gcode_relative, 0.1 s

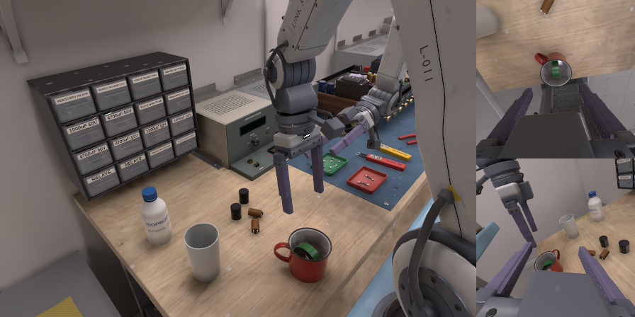R 600 -120 1007, 10 96 -26, 82 -23 -52, 80. L 548 21 990, -21 2 -98, -9 -100 0, 80. Camera 311 405 1359, 62 -57 -53, -70 -72 -5

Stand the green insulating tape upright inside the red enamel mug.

M2
